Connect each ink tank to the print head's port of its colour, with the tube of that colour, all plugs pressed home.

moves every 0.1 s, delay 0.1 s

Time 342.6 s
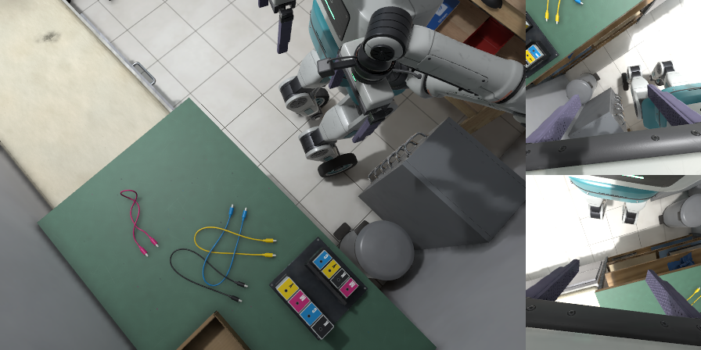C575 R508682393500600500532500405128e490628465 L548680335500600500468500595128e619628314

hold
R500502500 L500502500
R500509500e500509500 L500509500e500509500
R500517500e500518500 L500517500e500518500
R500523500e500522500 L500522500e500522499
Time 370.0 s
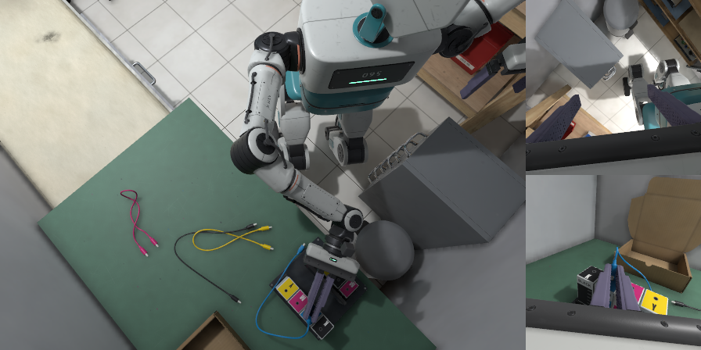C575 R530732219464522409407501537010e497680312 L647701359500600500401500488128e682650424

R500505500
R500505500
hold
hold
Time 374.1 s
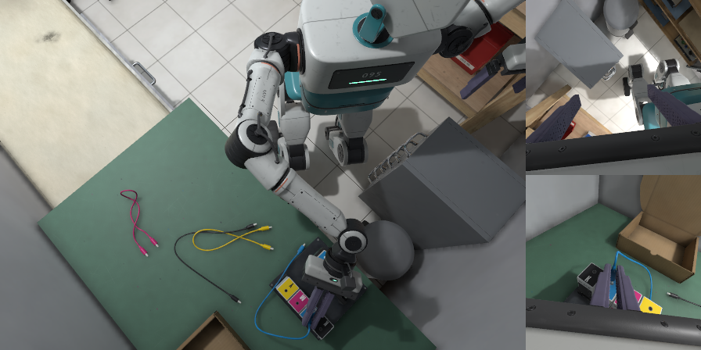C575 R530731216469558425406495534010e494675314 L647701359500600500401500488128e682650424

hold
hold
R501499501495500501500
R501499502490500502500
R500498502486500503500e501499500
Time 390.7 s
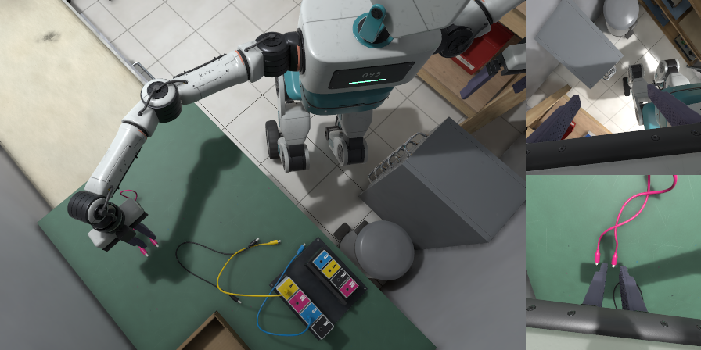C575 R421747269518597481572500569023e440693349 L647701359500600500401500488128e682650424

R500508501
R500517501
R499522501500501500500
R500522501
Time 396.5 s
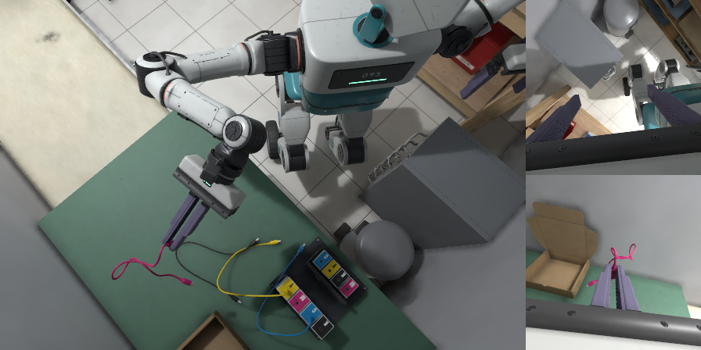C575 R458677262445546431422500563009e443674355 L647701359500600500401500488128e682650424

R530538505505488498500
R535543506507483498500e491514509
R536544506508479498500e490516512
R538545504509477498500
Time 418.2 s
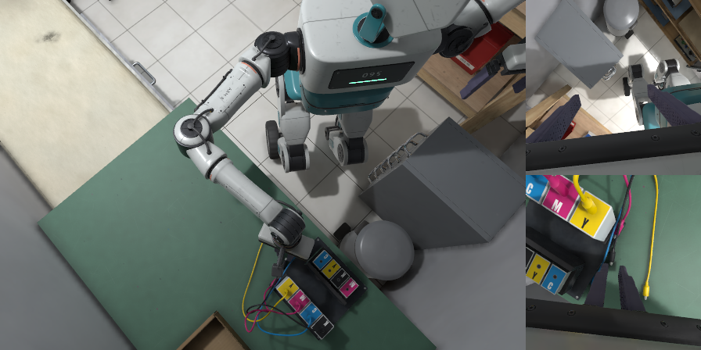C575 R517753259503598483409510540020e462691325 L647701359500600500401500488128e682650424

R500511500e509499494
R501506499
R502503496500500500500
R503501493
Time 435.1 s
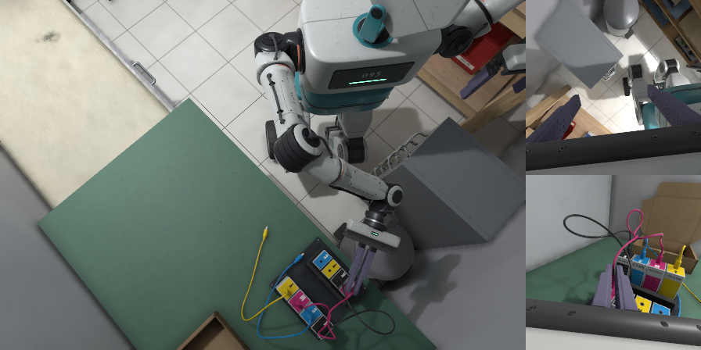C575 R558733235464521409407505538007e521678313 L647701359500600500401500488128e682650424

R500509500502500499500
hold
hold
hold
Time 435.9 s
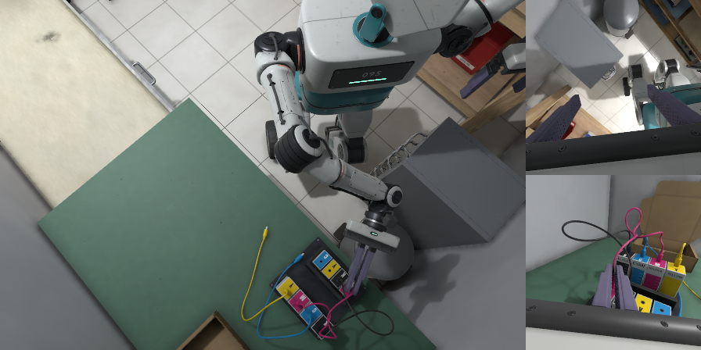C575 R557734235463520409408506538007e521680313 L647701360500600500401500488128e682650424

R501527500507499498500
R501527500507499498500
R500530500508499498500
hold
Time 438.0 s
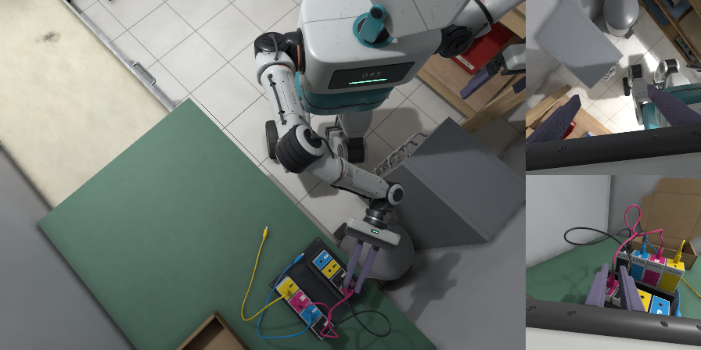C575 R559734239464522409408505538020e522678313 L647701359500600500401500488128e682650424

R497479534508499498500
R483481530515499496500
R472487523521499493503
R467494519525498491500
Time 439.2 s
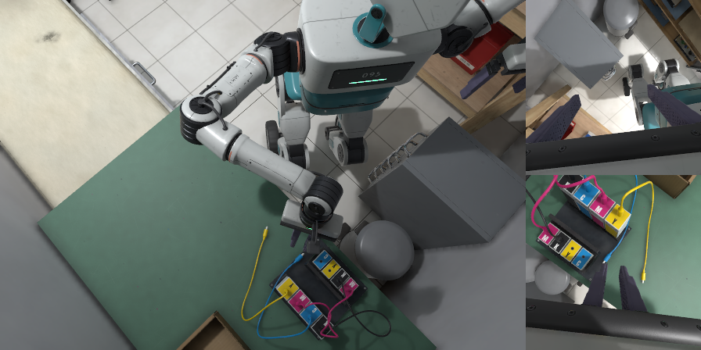C575 R522731266495598482405501530023e468672327 L647701359500600500401500488128e682650424

R468521514529496492500
R469526513524497494500
R470529512518498496500
R477525510511499498500
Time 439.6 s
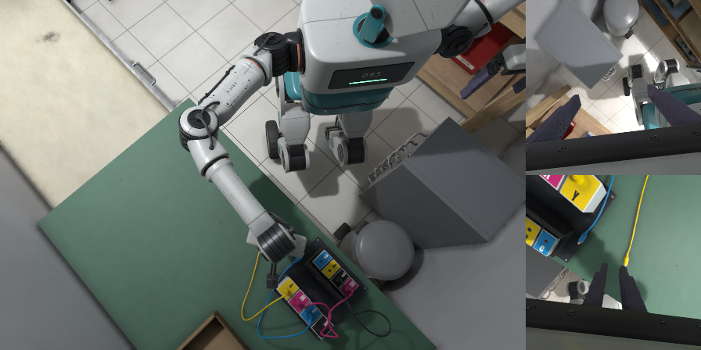C575 R508742272506598519403501526023e466681324 L647701359500600500401500488128e682650424

R485518507504499500500
R493509503501499500500
hold
R500500500
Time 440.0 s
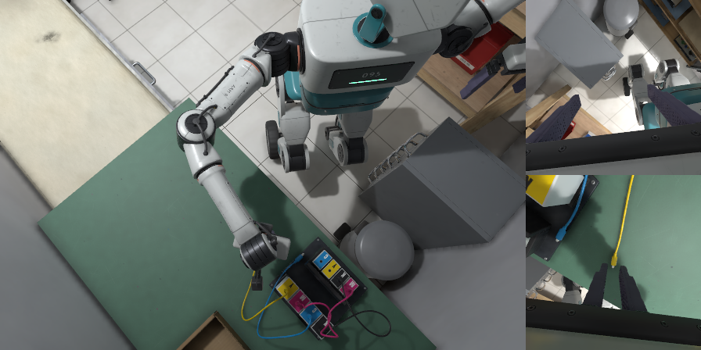C575 R504747274506597523403501525023e464684325 L647701359500600500401500488128e682650424

R500500500
R500501500
R500509500
R499517500
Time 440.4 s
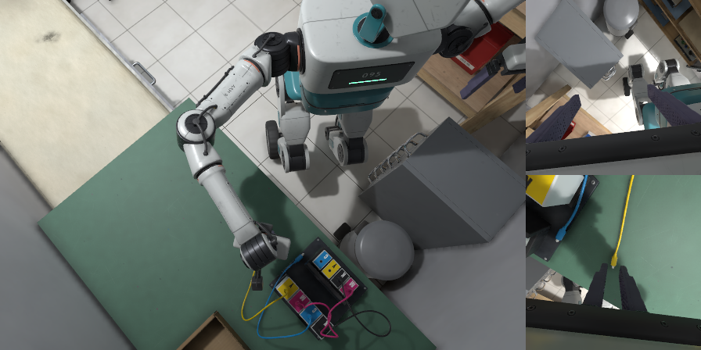C575 R504748274506597523403500525023e464684325 L647701359500600500401500488128e682650424

R499521499
R500522500
R500517500
R500511500
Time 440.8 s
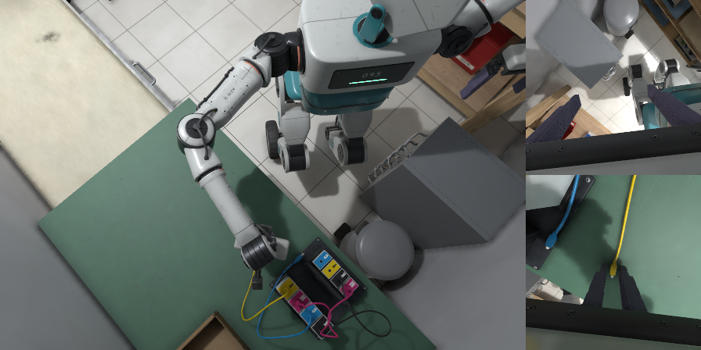C575 R504757274506597523403500525023e463688324 L647701359500600500401500488128e682650424

R500505500
hold
hold
R500500500500500500477
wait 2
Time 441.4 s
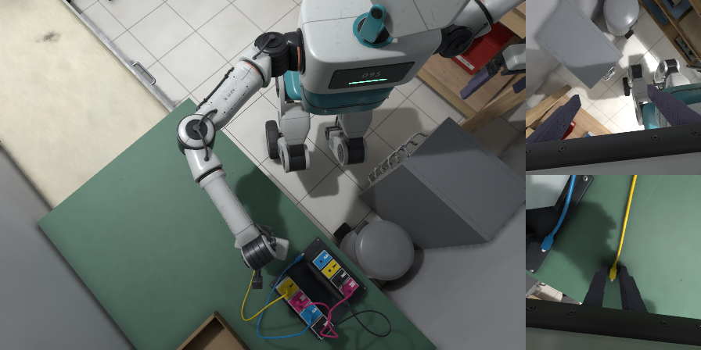C575 R504759274506597523403500525023e463689324 L647701359500600500401500488128e682650424

hold
hold
hold
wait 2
R501489499
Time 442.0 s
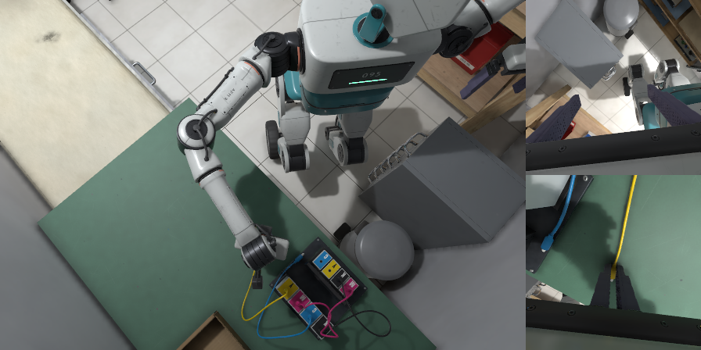C575 R504759274506597523403500525010e463689324 L647701359500600500401500488128e682650424

R503478498499500501500
R508470495491501503500e498481506
R512466492483502505500
R515466490476503506500
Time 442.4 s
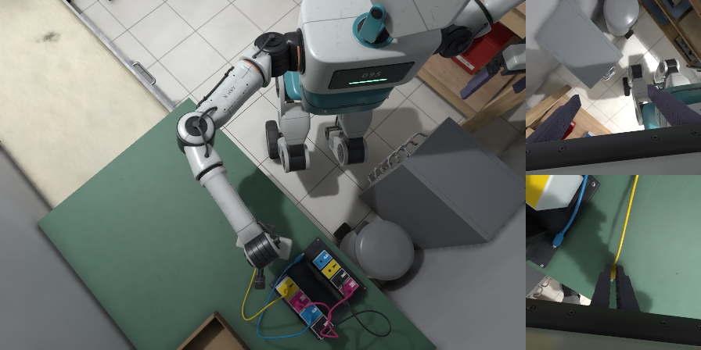C575 R506749272503599513403499526010e462682327 L647701359500600500401500488128e682650424

R518469489471504508500
R523469487469504509500
R528468485469504510500
R532469484469504511500
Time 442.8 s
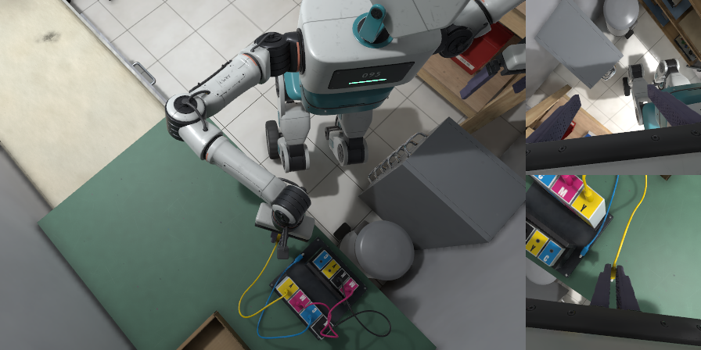C575 R515734267490595469405500531010e462673331 L647701359500600500401500488128e682650424

R534470483469504511500
R537471480469504511500e547476484
R539474478469503512500e558479482
R540483475470502512500
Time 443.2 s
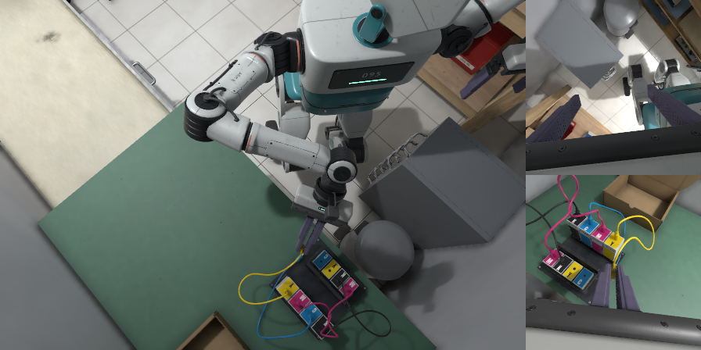C575 R529722260474571435407499537010e475665326 L647701359500600500401500488128e682650424

R537495473472500511500
R528512478476499509500
R518527486482499506500
R509534493490499504500
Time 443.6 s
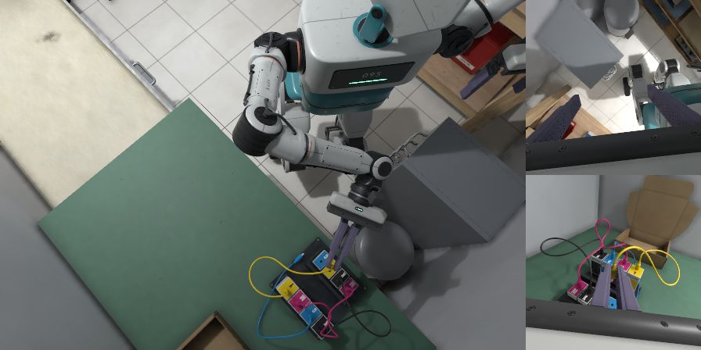C575 R544720249464534413408500538010e501666317 L647701359500600500401500488128e682650424

R503533497496500502500
R500525499
R500517500500500500500e507507498
R500508501e504501500
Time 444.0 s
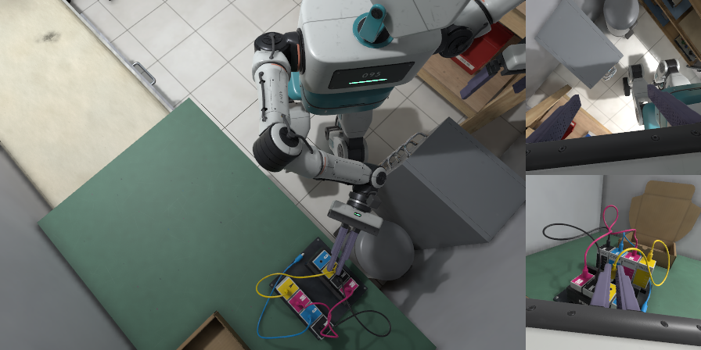C575 R547734247463523410408500538010e510676313 L647701359500600500401500488128e682650424

Re500501500
hold
hold
R500502500
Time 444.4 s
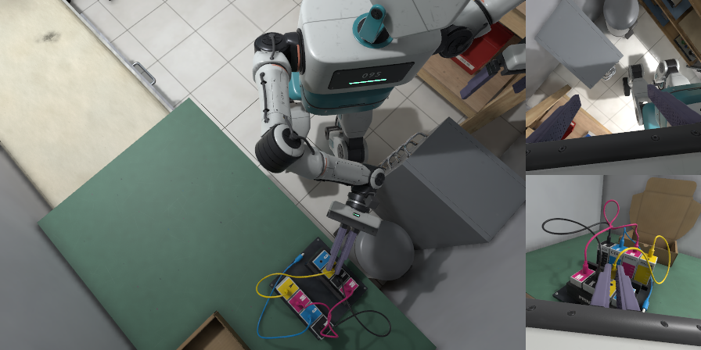C575 R547736248463523410408500538010e511677313 L647701359500600500401500488128e682650424

R500504500
R500506500
R500507500
R500509500501500500500
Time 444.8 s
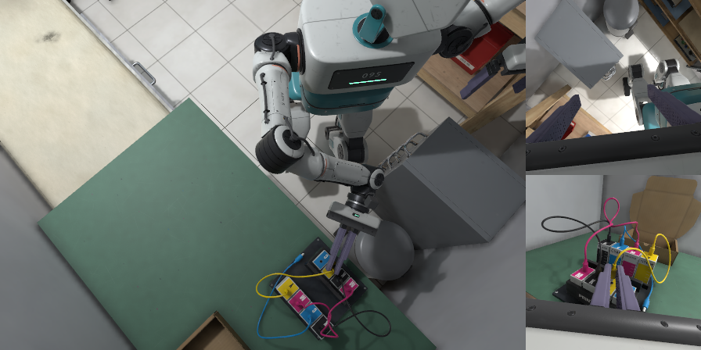C575 R547738248463523410408500538010e511678312 L647701359500600500401500488128e682650424

R500510500502500499500
R500509500
hold
hold
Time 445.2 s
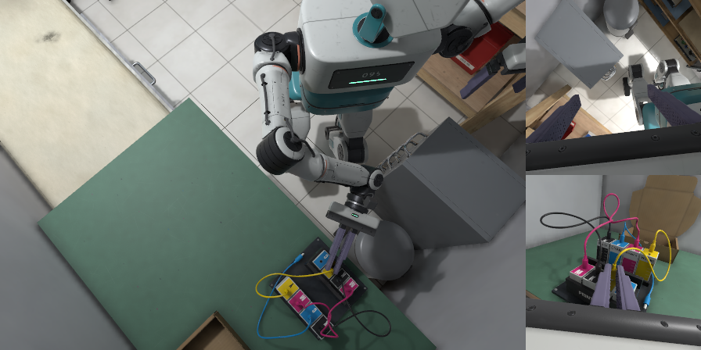C575 R547739248463523410408500538010e511679312 L647701359500600500401500488128e682650424

R500513500503499499500
R500518500504499499500
R500522500506500499500
R500523501506500498500
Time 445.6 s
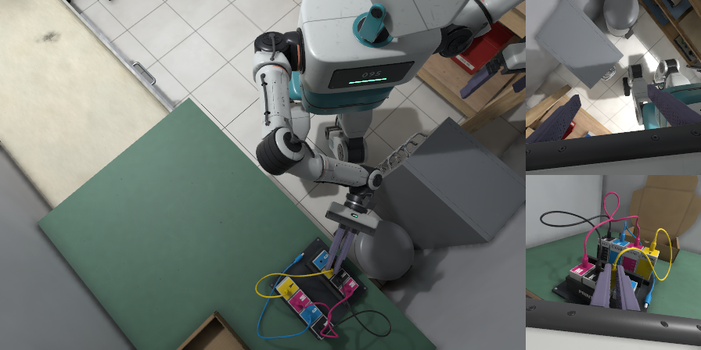C575 R547740248463523410408501538010e511680311 L647701359500600500401500488128e682650424

R500527501507499498500
R501530501509499498500
hold
R500527501
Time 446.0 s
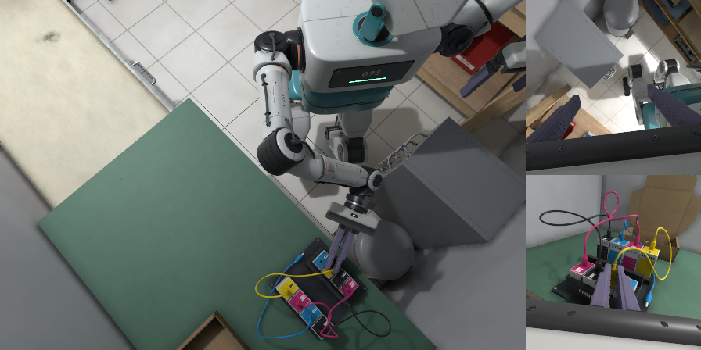C575 R547741248462522410408501539010e512682311 L647701360500600499401500488128e682650424

R500520501507499498500
R500511500505499499500
R500505500504499500500
R500501500502499500500
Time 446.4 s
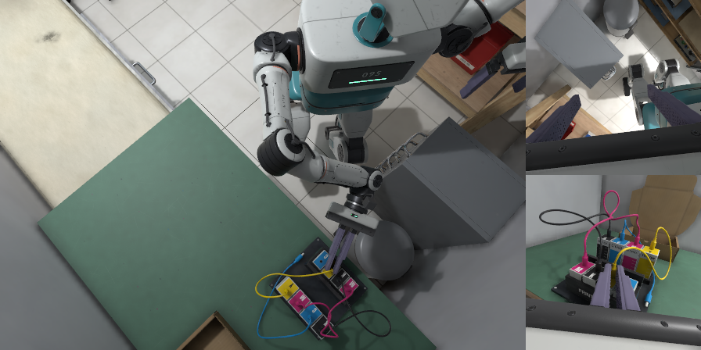C575 R547741248462523410408500539010e512681311 L647701359500600500401500488128e682650424

R500500500
hold
hold
R500500500500500500510
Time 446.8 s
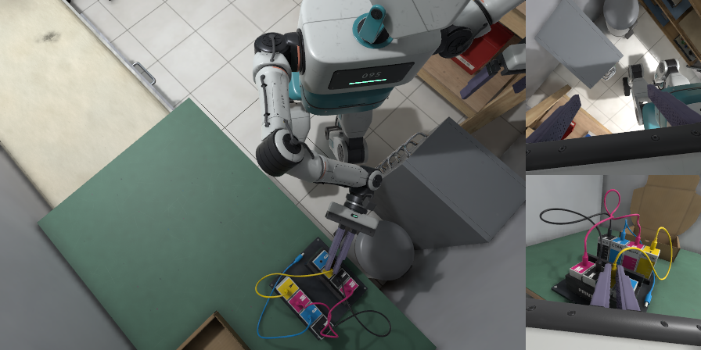C575 R547741248463524410408500538010e511680311 L647701359500600500401500488128e682650424

hold
hold
hold
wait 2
R502499505e503496501
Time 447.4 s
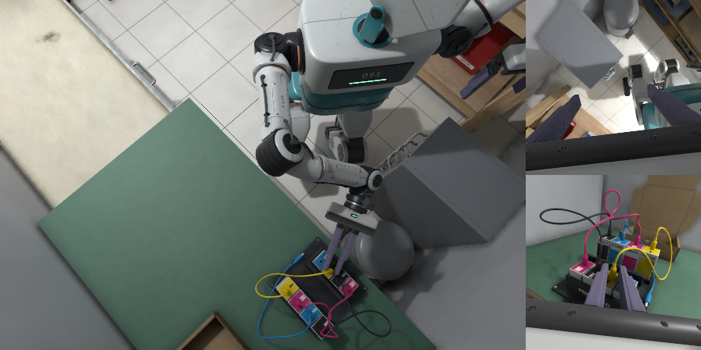C575 R547741248463524410408500538020e511680311 L647701359500600500401500488128e682650424

R505496513
R505493523503500498500
R501490530507501494500
R493489528512502489500
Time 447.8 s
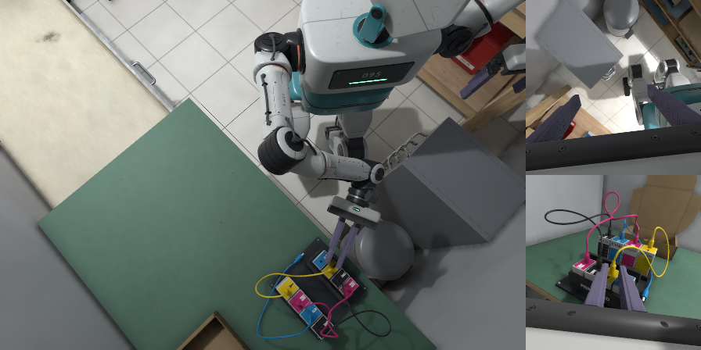C575 R548738255464528411407501538020e510676313 L647701359500600500401500488128e682650424

R486493520518503484500
R481496512522503480500
R480500507523503479500
R480502504522503479500e445503517
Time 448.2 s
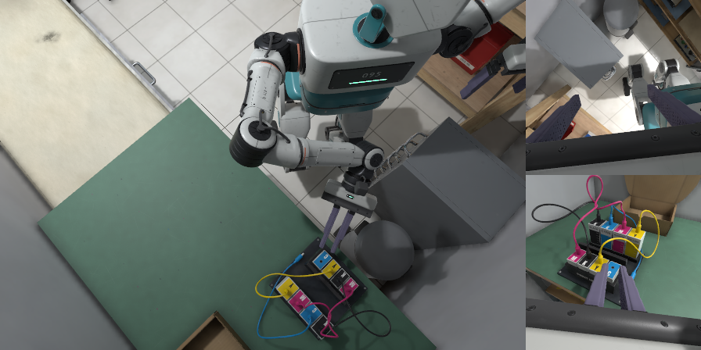C575 R543735263470555422410512543020e493673316 L647701359500600500401500488128e682650424

R480503502522503480500e449506519
R481505500521503480500
R482508498521503480500
R483509496521502481500
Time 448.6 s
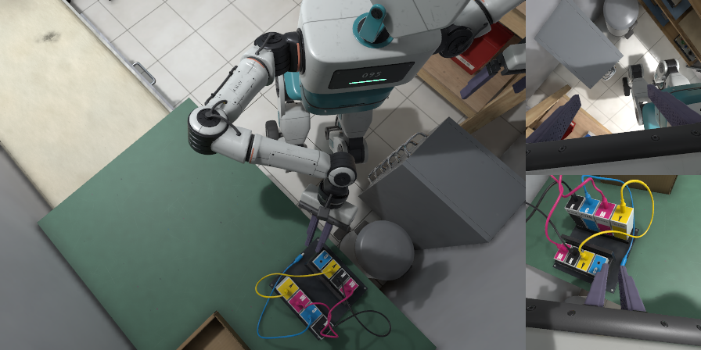C575 R535737264490584447418523552020e470676323 L647701359500600500401500488128e682650424

R485510494520502481500
R487512491518502483500
R489514489516502486500
R491514489512502489500
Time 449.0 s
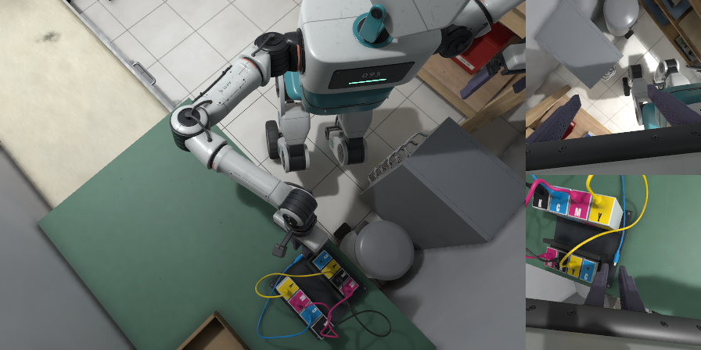C575 R527742261517596478428528564020e461686326 L647701359500600500401500488128e682650424

R493512490507501494500
R495509493503500497500
R498504497
hold
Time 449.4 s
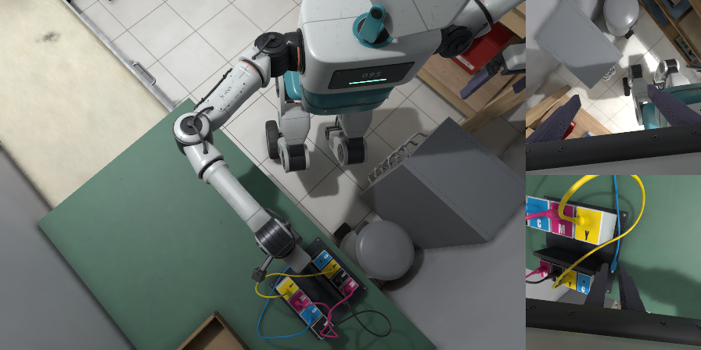C575 R524747257526596488432527568020e462689325 L647701359500600500401500488128e682650424

hold
R502508499
R503516498
R505520498
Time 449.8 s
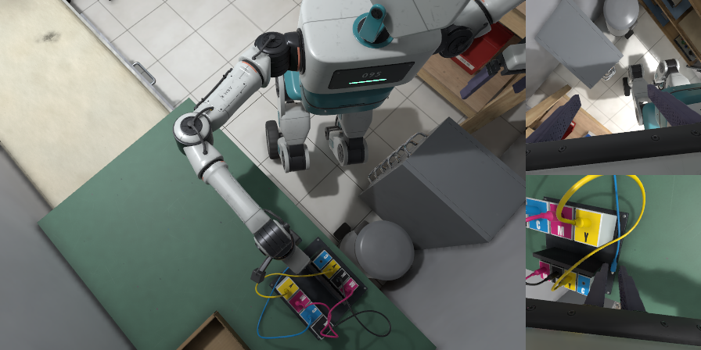C575 R525749257526596487432527568020e462690325 L647701359500600500401500488128e682650424

R505518497
R504514498
R503509499
hold
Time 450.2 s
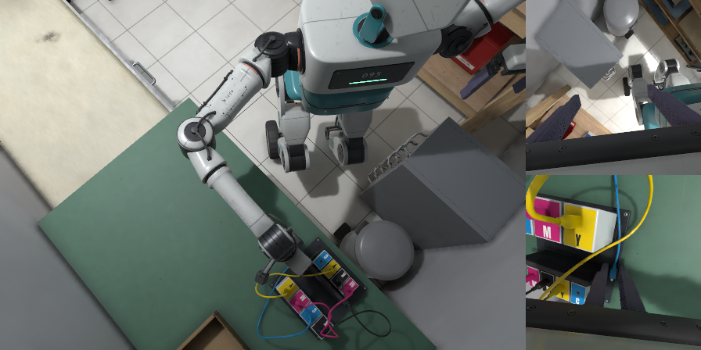C575 R526755256526596487432527568020e463692324 L647701359500600500401500488128e682650424

R500501500
R500500500500500500480
hold
hold
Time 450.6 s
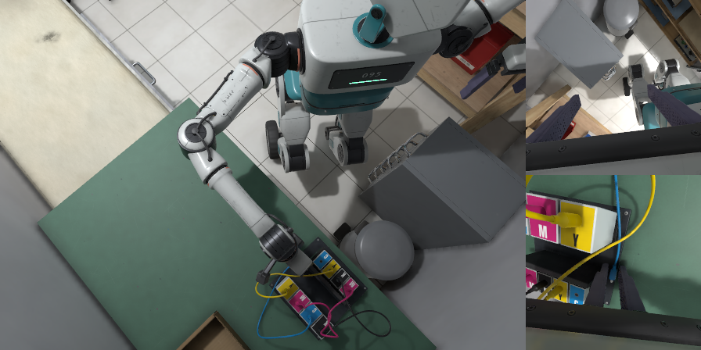C575 R527757256526596487432527568020e463693324 L647701359500600500401500488128e682650424

hold
hold
hold
R498490502499500502500
R497479504498500506500
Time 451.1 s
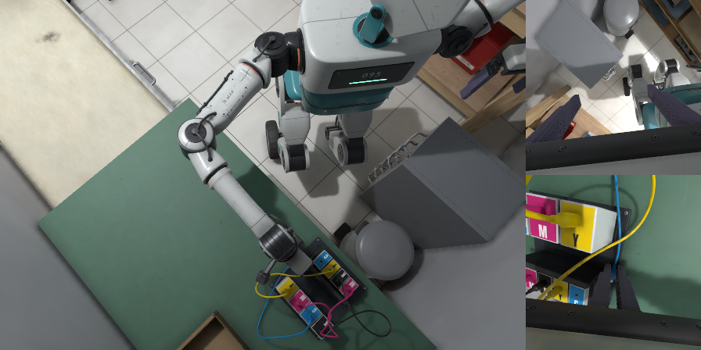C575 R527756256525596487432527568010e463693324 L647701359500600500401500488128e682650424

R498471506494499512500
R501466506490498517500e509472500
R504466504485495521500e513468500
R506468502480492523500
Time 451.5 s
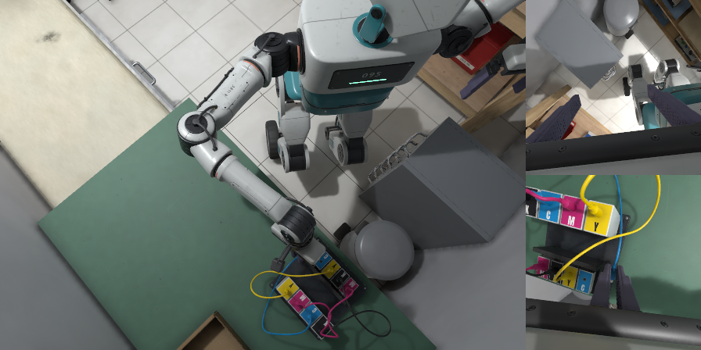C575 R526743258506597475425521563010e465684324 L647701359500600500401500488128e682650424

R508470501476491523500
R511470500475491523500
R514471497474492522500
R516471493472493521500
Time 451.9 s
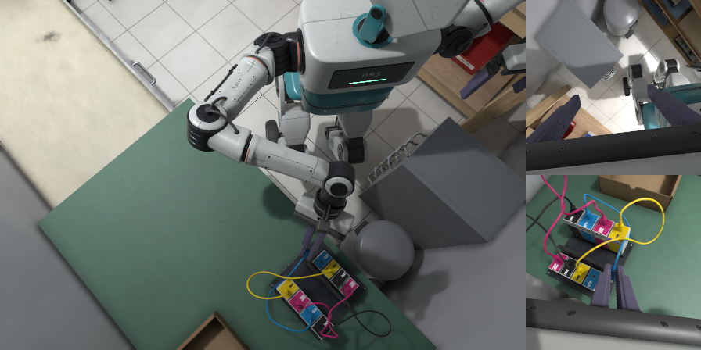C575 R531729258480578441412511546010e472672324 L647701359500600500401500488128e682650424

R519477489471494520500
R520486488471495517500
R516503491475497513500e541505486
R510519495481499510500
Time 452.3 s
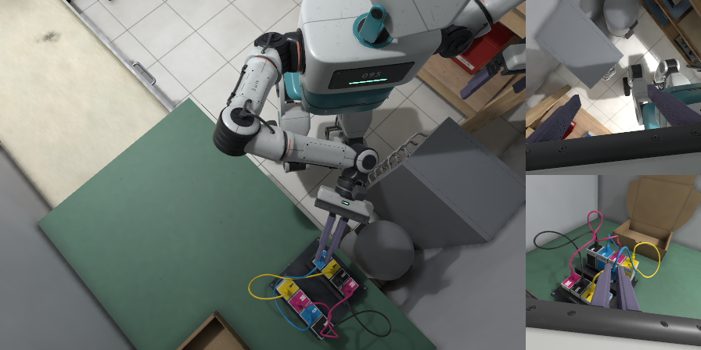C575 R539722254468534412406502535010e493668318 L647701359500600500401500488128e682650424

R506528498489501506500
R503530499496502502500
R500523499499503501500
R499515500
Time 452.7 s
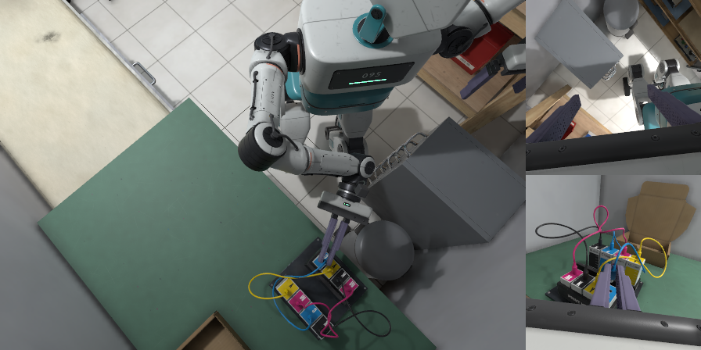C575 R541733253465523409407500536010e501675313 L647701359500600500401500488128e682650424

R500507500501501500500
R500502500
hold
hold
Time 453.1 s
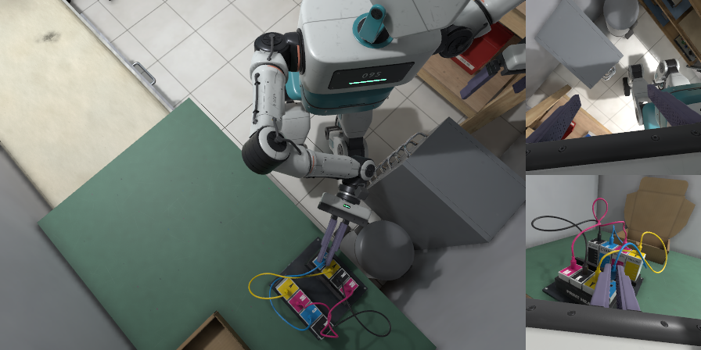C575 R541736253463523410408500538010e503678312 L647701359500600500401500488128e682650424

R500502500
R500504501
R500506501
R500507500
R500509500501500500500
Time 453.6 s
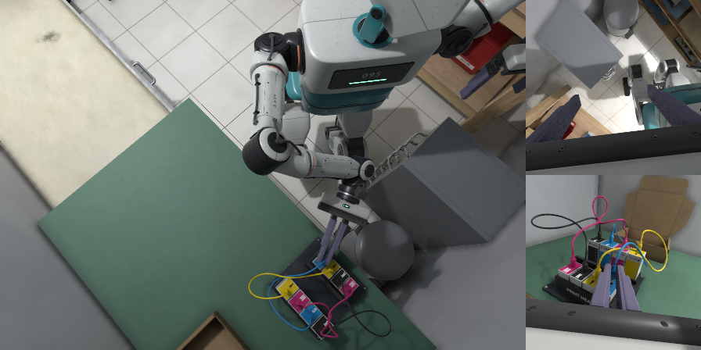C575 R541737253463523410408500538010e504680312 L647701359500600500401500488128e682650424

R500510500502500499500
R500509500
hold
hold
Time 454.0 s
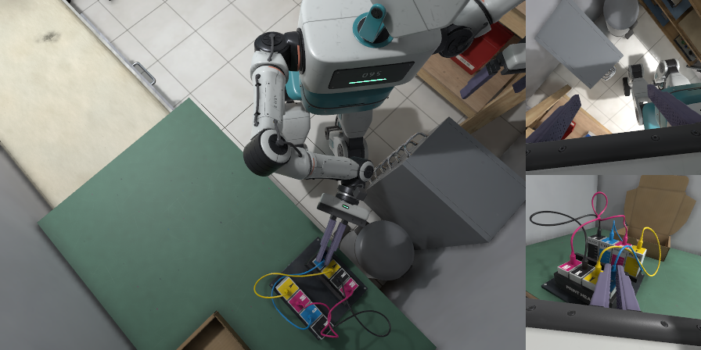C575 R541739253463523410408501538010e504681311 L647701359500600500401500488128e682650424

hold
R500508500
R500513500503499499500
R500518500504499499500
R500522501506500499500
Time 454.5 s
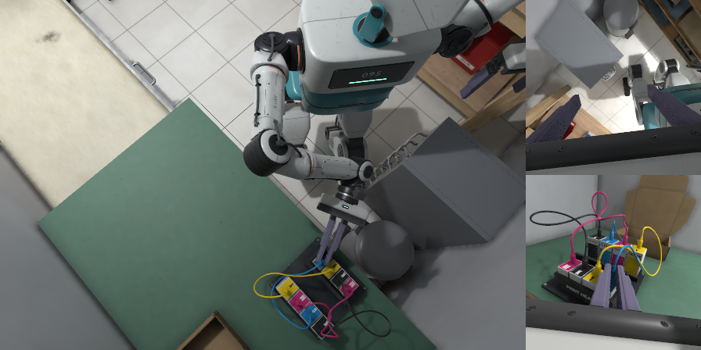C575 R541740253463523410408501538010e504682311 L647701359500600500401500488128e682650424

R501523501507500499500e502504499
R501527501508499498500
R501530501
hold
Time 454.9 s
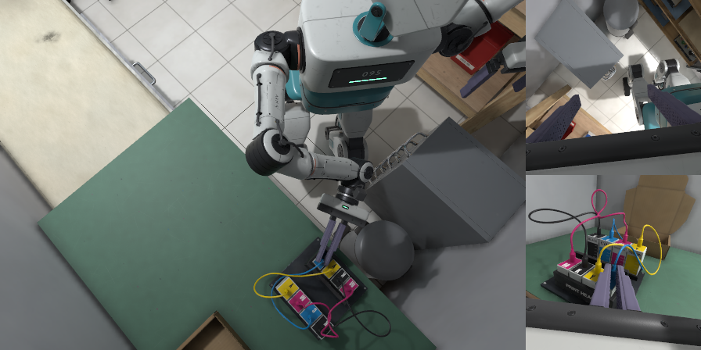C575 R541740253462523410408501539011e505682311 L647701360500600499401500488128e682650424

R501526501
R500517501507499498500
R500509500505499499500
R500503500503499499500
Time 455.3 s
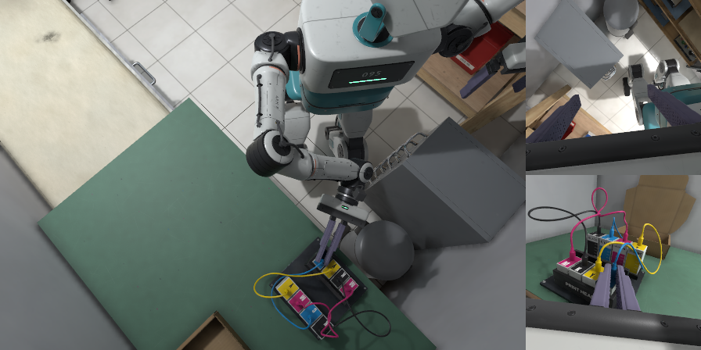C575 R541741253462523410408500539010e505682311 L647701359500600500401500488128e682650424

R500499500502499500500
R500498500501499500500
hold
hold
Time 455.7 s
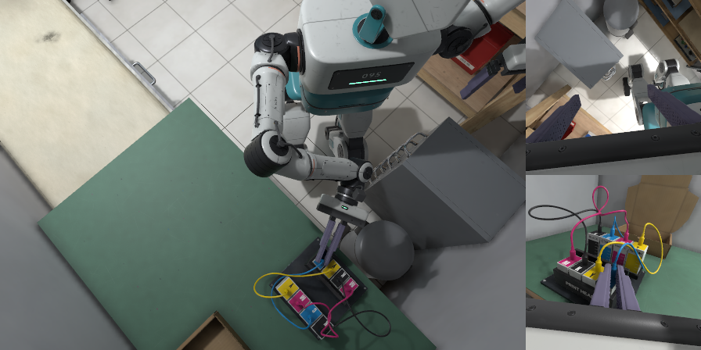C575 R541741253463525410407500538010e504681311 L647701359500600500401500488128e682650424

R500498500499500500510
hold
hold
hold
R502499505
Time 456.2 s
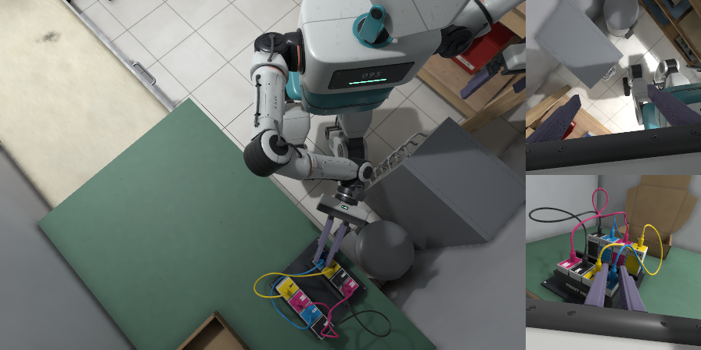C575 R541740253463524410408500538020e504681311 L647701359500600500401500488128e682650424

R506496513e508494501
R510488517501500500500e514482505
R512476514501501500500e512477507
R511468505503503499500e504478508
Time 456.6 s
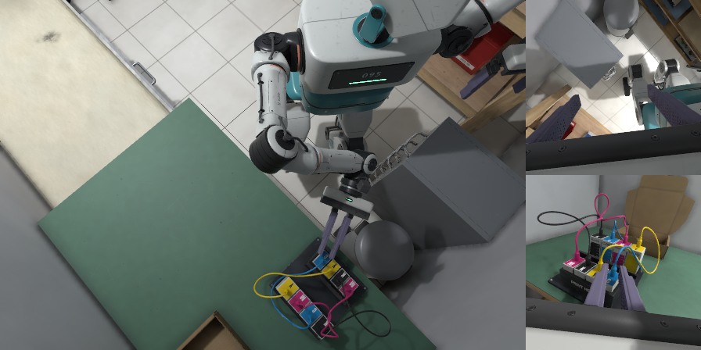C575 R544736259463525410407500538020e508677312 L647701359500600500401500488128e682650424

R508465494504504498500e498480508
R504467485505505498500
R501470478505505497500
R495481472504504497500
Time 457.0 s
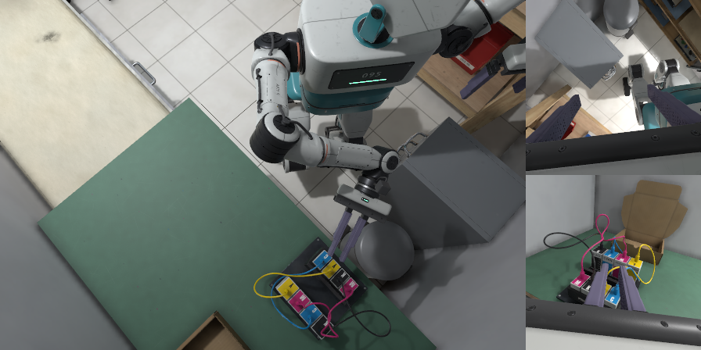C575 R547720253458533416411500545020e507667316 L647701359500600500401500488128e682650424

R488496468503503499500
R484508465
R483513465
R482515467
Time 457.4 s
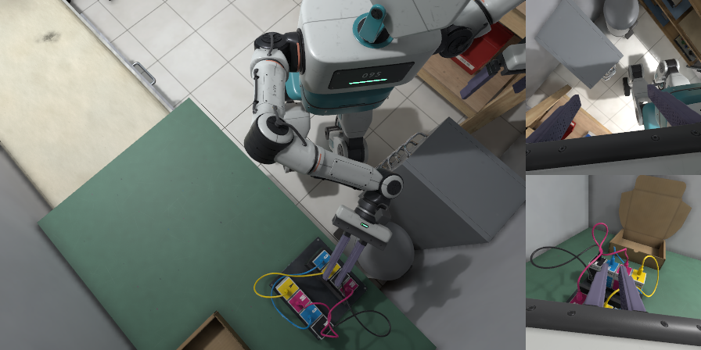C575 R541721238455536418412500548020e504671315 L647701359500600500401500488128e682650424

R482516468
R484513471
R489510478
R493506487
